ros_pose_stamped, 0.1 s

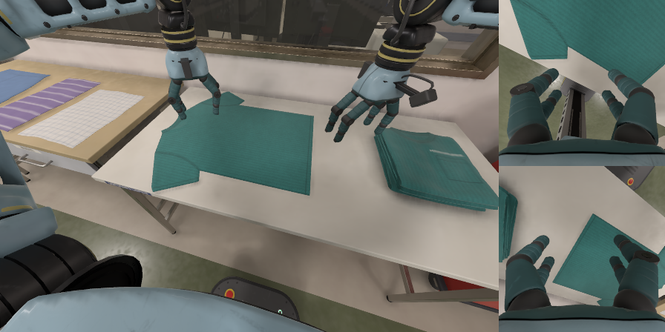R 499 -135 267, 0 0 -100, -49 87 0, 90, tips 19 -54 132, 19 53 132, -19 53 132, -19 -53 132. L 474 250 274, 0 0 -100, 50 -87 0, 69, tips 19 45 132, 19 -41 133, -19 -41 133, -19 41 133. Base. Head 15 50. Camera 128 21 508, 62 17 -77, 26 -97 0
right_pose: {position: {x: 0.4991, y: -0.1352, z: 0.2666}, orientation: {x: 0.255, y: -0.967, z: 0.000, w: 0.002}}
right_gripper: {position: 0.0905}
right_thumb: {thumb_x: 0.0186, thumb_y: -0.0537, thumb_z: 0.1319}
right_index: {index_x: 0.0186, index_y: 0.0530, index_z: 0.1320}
right_middle: {middle_x: -0.0186, middle_y: 0.0530, middle_z: 0.1320}
right_ring: {ring_x: -0.0186, ring_y: -0.0530, ring_z: 0.1320}
left_pose: {position: {x: 0.4736, y: 0.2501, z: 0.2739}, orientation: {x: 0.967, y: 0.256, z: 0.002, w: 0.001}}
left_gripper: {position: 0.0694}
left_thumb: {thumb_x: 0.0186, thumb_y: 0.0448, thumb_z: 0.1323}
left_index: {index_x: 0.0186, index_y: -0.0408, index_z: 0.1330}
left_middle: {middle_x: -0.0186, middle_y: -0.0408, middle_z: 0.1330}
left_ring: {ring_x: -0.0186, ring_y: 0.0410, ring_z: 0.1329}
base: {forward: 0.0000, left: 0.0000, turn_left: 0.000}
head: {pan: 0.262, tilt: 0.873}

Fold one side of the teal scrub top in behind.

right_pose: {position: {x: 0.4984, y: -0.1237, z: 0.2271}, orientation: {x: 0.350, y: -0.937, z: 0.000, w: -0.002}}
right_gripper: {position: 0.0803}
right_thumb: {thumb_x: 0.0186, thumb_y: -0.0457, thumb_z: 0.1309}
right_index: {index_x: 0.0186, index_y: 0.0460, index_z: 0.1310}
right_middle: {middle_x: -0.0186, middle_y: 0.0460, middle_z: 0.1310}
right_ring: {ring_x: -0.0186, ring_y: -0.0460, ring_z: 0.1310}
left_pose: {position: {x: 0.4553, y: 0.2806, z: 0.2333}, orientation: {x: 0.938, y: 0.348, z: 0.001, w: 0.001}}
left_gripper: {position: 0.0707}
left_thumb: {thumb_x: 0.0186, thumb_y: 0.0418, thumb_z: 0.1313}
left_index: {index_x: 0.0186, index_y: -0.0368, index_z: 0.1310}
left_middle: {middle_x: -0.0186, middle_y: -0.0368, middle_z: 0.1310}
left_ring: {ring_x: -0.0186, ring_y: 0.0360, ring_z: 0.1309}
head: {pan: 0.260, tilt: 0.872}
